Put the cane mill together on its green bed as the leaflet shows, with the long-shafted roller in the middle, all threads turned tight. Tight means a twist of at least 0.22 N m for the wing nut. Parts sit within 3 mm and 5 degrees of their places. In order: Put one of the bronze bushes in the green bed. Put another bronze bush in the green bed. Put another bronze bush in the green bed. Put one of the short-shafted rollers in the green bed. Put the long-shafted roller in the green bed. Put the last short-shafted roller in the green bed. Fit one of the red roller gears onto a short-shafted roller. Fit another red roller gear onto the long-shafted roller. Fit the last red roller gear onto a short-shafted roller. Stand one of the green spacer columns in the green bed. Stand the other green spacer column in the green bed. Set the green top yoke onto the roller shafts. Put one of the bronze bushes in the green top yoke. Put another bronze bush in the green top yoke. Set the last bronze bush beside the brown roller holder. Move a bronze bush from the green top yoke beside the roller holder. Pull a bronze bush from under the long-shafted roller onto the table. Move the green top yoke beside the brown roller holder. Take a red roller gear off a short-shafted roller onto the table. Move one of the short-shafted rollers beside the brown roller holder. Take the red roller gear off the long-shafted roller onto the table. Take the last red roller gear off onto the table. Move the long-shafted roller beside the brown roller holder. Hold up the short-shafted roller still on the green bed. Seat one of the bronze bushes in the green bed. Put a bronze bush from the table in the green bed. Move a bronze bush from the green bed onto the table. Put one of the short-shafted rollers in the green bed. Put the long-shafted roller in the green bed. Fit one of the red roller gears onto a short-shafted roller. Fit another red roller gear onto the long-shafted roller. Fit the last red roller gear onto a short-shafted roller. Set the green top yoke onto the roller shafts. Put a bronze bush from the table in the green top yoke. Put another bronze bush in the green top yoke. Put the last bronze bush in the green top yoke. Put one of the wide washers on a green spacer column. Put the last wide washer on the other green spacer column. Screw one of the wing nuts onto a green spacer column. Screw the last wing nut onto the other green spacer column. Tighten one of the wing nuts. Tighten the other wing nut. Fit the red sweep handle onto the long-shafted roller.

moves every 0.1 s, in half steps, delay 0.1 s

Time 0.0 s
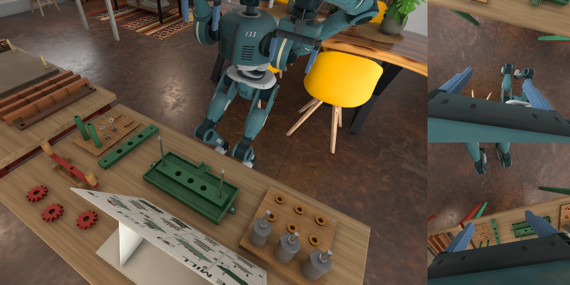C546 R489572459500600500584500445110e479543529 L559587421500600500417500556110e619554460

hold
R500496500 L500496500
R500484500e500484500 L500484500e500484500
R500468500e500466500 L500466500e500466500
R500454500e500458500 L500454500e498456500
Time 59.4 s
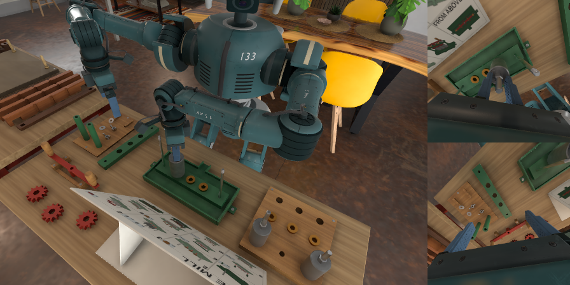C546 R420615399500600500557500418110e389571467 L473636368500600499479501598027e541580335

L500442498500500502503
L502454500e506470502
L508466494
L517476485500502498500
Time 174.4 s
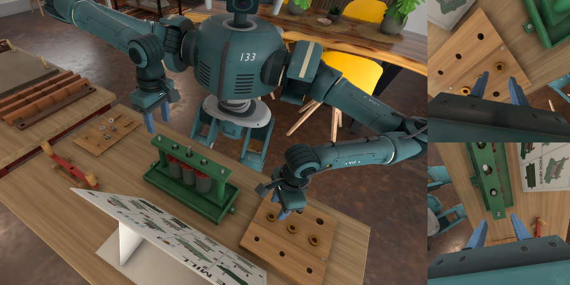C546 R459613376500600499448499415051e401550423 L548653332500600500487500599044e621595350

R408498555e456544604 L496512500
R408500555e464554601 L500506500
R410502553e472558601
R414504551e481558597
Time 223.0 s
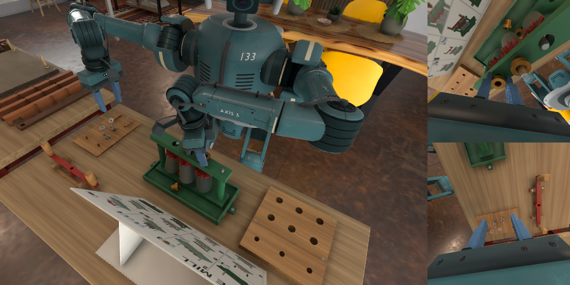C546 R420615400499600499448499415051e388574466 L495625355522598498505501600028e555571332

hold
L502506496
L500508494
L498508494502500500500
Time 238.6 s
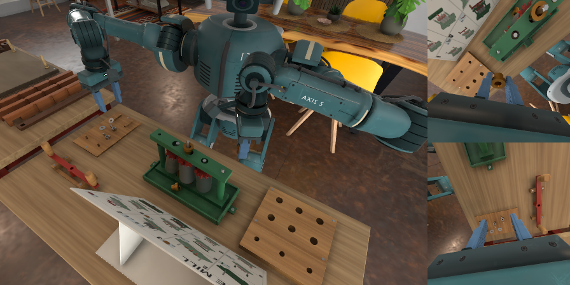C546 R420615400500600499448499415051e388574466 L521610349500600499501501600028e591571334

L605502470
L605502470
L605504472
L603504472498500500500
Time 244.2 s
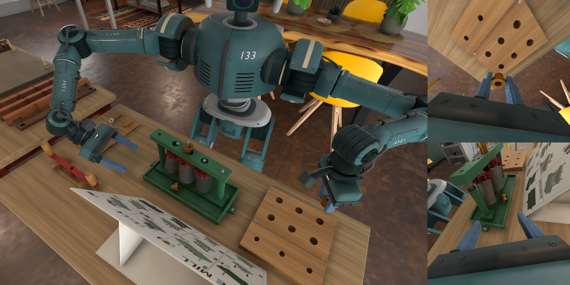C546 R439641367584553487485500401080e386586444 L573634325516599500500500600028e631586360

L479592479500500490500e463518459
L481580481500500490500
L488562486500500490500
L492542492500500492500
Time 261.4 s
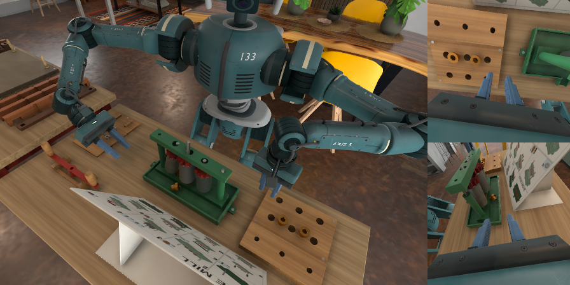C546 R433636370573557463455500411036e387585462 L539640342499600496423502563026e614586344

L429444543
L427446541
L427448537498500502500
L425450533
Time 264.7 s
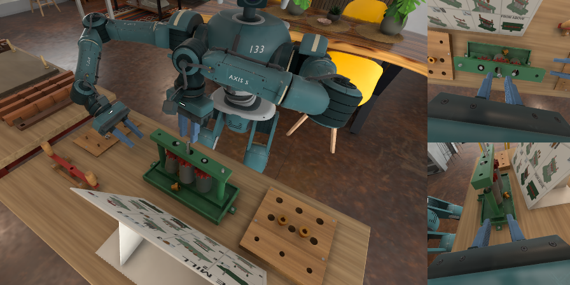C546 R441636383574557464456500410036e394585474 L484611361496600493422501562026e559567346

L485502475 B486502501
L485502475 B486502501
L485500477 B487502500
L487498480 B489502500
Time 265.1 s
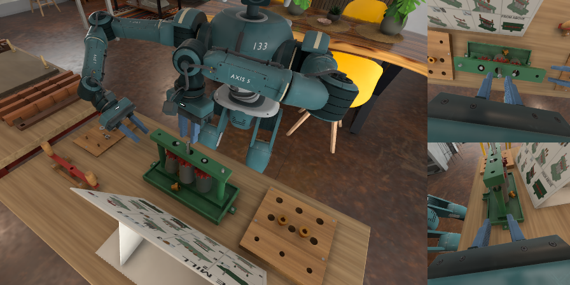C546 R445636388574557464456500410036e398585479 L484611361496600493422501562026e560568352

L489500482 B491502500
L491502484 B492502500
L494500490 B494501500
L496498494 B496500500
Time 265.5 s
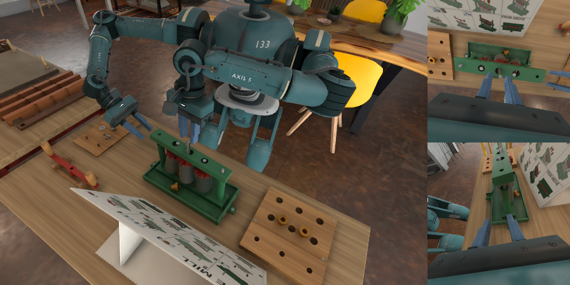C546 R447636391574557464456500410036e400585483 L484611361496600493421501562026e560569356

L496500496 B498500500
hold
hold
hold
hold
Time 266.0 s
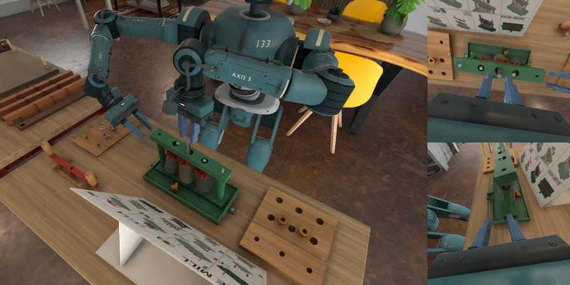C546 R447636392574557464456500410036e401585484 L484611361496600492422501562026e560569357

Re500492498 Le500500500
hold
R504500504
R512502514500502498500
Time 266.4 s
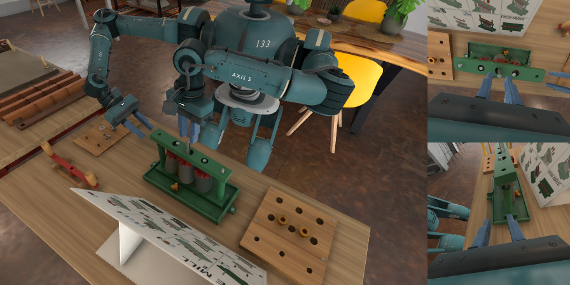C546 R447636392574557464456500410036e401584484 L484611361496600492422501562026e560569357

R529504527498506496500
R548506542496510494500
R566510546496514492500
R581514535496518492500
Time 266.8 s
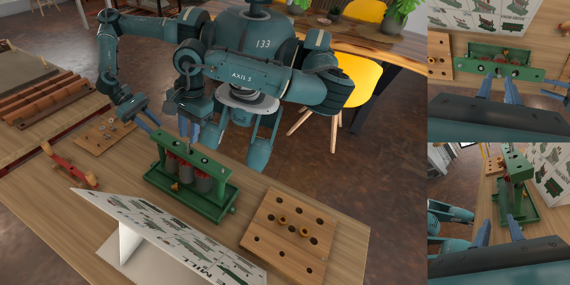C546 R455637399573554459451500413036e402586491 L484611361496600492422501562026e560569357

R592516509496520494500
R593516477496522496500e486490444 Le500500500
R575514467498518496500
R543506476498512498500
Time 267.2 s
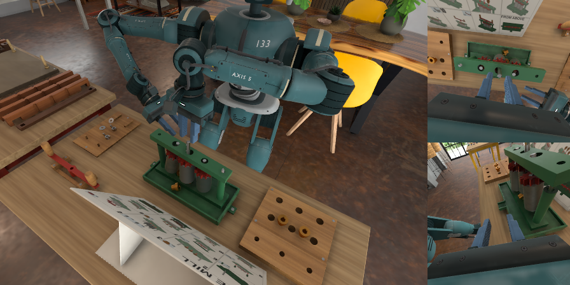C546 R475641399568550446438500421036e402586490 L484611361496600492422501562026e560569357

R522502487
R516502489500504500500
R516504489500504500500
R518500489498504498500
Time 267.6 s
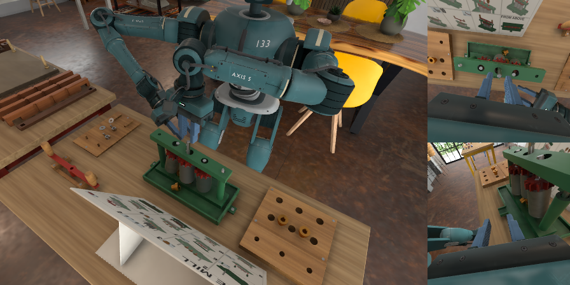C546 R480642395566549443434500425036e400582479 L484611361496600492422501562026e560569357

R520498489498504498500e500474456
R516504489500506500500e504486458
R514510490502506502500e503492462
R516508491500506502500
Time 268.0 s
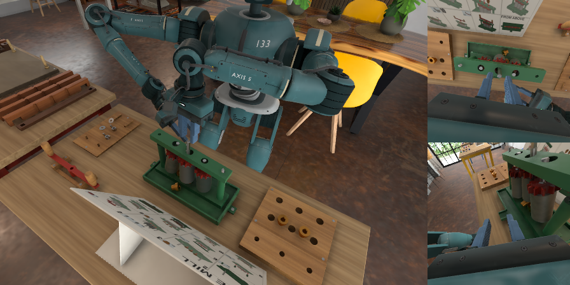C546 R484642393564548440432500427036e401577469 L484611361496600492422501562026e560569357

R521504483500510500500
R529508473502518500500e515492421
R529510471502524502500e519500417
R523510473502526502500e519504425
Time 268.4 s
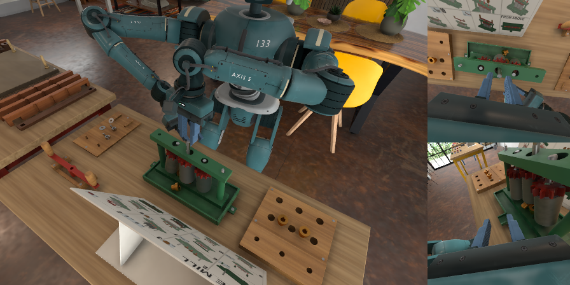C546 R489644389558549434425500434036e402575457 L484611361496600492422501562026e560569357

R515506475502524502500e522504435
R511506478502524502500
R507506480500526502500
R507506480500526502500
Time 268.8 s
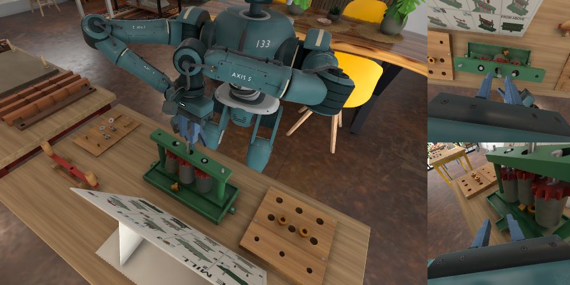C546 R493646383542551425413500452036e409577439 L484611361496600492422501562026e560569357

R505504480500526500500
R503506482500526500500e522526457
R501506484500524500500e517542471
R501504484500524500500e515550477
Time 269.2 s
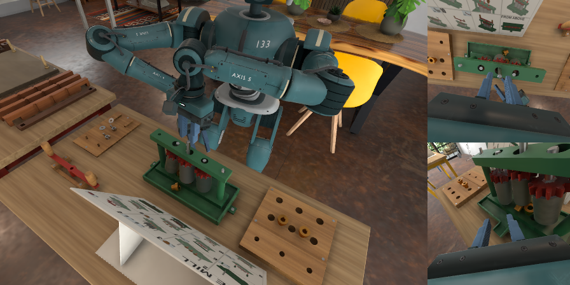C546 R494647380529551419406500467036e413580432 L484611361496600492422501562026e560569357

R499504486500526502500e519542471
R500506488502526502500
R500506488502524500500
R498506490502524500500
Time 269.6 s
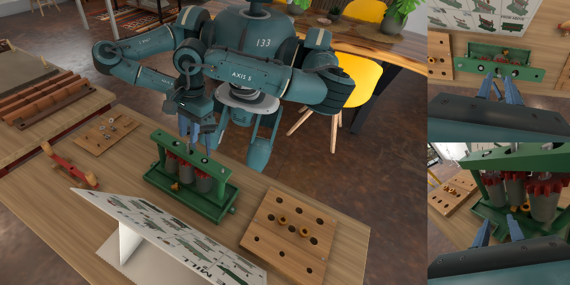C546 R494648377512552416401500485036e417589425 L484611361496600492422501562026e560568357

R498504490500526500500
R498504492500526500500
R496504492500526502500
R496504492498526502500
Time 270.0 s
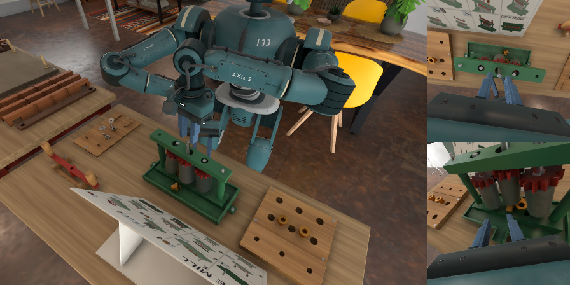C546 R493649375496553415400500504036e423595419 L484611361496600492422501562026e560568357

R496504492498526500500
R496504494498524500500
R494504494496524502500e535514475
R494502494496526502500
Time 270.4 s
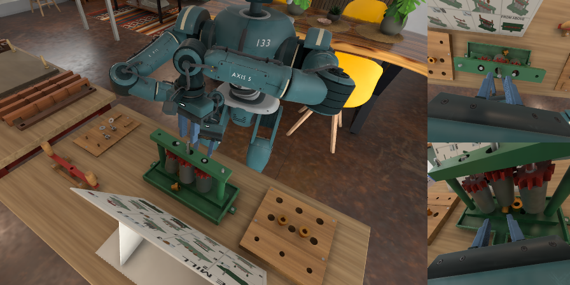C546 R492650373480552417403499523036e430601414 L484611361496600492422501562026e560568357

R496502494494524502500
R496502496494524502500
R494502496494524502500
R494502496492524502500e535504481
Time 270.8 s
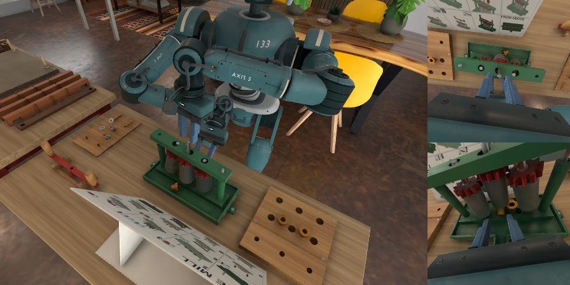C546 R491651372464548420409499541036e437605410 L484611361496600492422501562026e560569357

R498502496494518502500e541468469
R498500496496512502500e545448466
R496500498496508502500e529458477
hold
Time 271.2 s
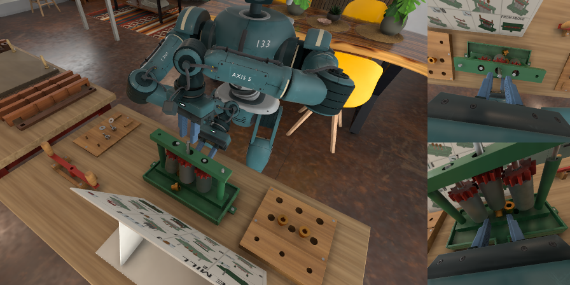C546 R490651371453544423415500552036e446600404 L484611361496600492422501562026e560569357

hold
hold
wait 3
L498508502498502502500
L498516506498504502500
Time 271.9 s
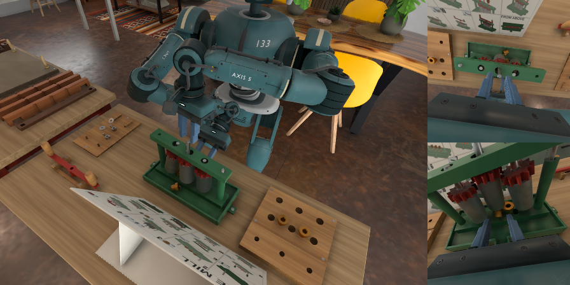C546 R490651371453544423415500553036e447598403 L484611361496600492422501562026e560569357

L500518504
L500518502
L498518500
L498518498
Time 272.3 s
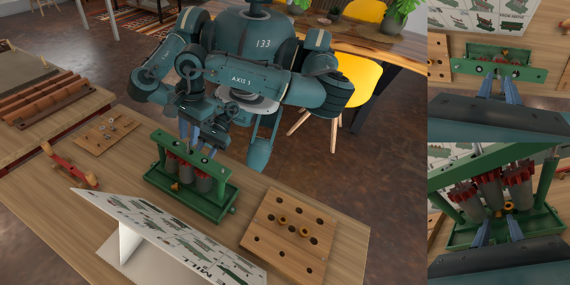C546 R490651371453544423415500553036e447598403 L484614362495600492423501563026e561570357

L498514498
L500510498
hold
L500502500
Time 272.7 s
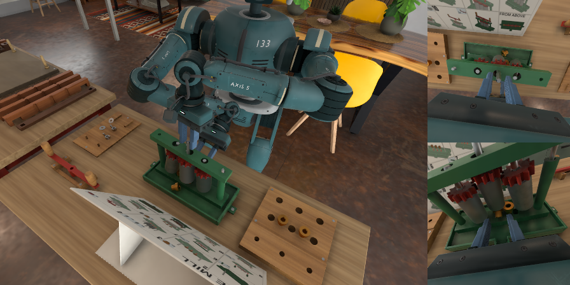C546 R490651371453544423415500553036e447598403 L483617361495600492423501563026e561572357

L500500500500500502474
hold
hold
hold
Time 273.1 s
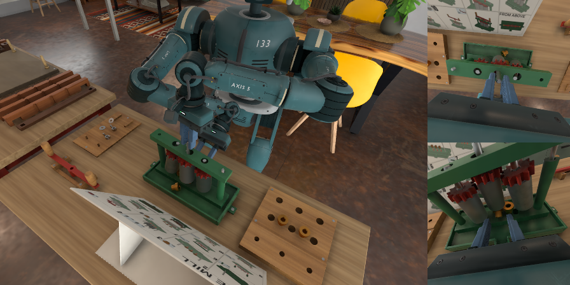C546 R490651371453544423415500553036e447598403 L483618361494599492423501563012e561572356

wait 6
L500498500
L500496500
L500494500498502498500
L502492502
L502490502
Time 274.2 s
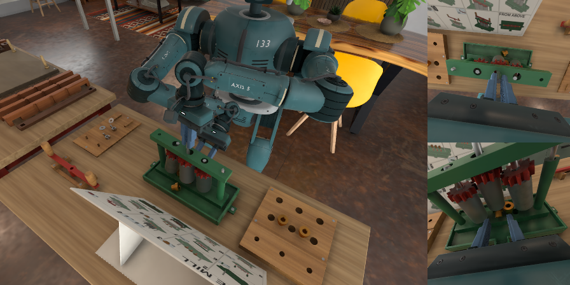C546 R490651371453544423415500553036e447598403 L483617361494599491423501564010e561572356

L502488502
hold
L502486502
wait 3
L502484502
hold
L502482502
L502480502
L502478502
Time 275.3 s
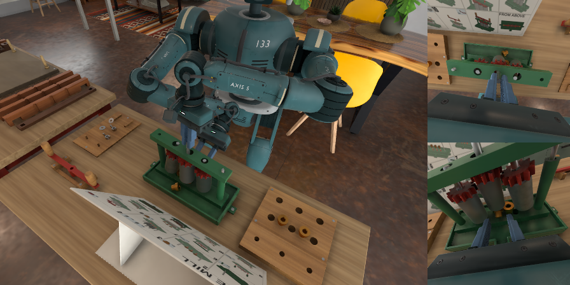C546 R489651371453544424415500553036e447598403 L483617361494599491423501564010e561572356

L502476502
L502476502
L502478502498498500500
L502478504
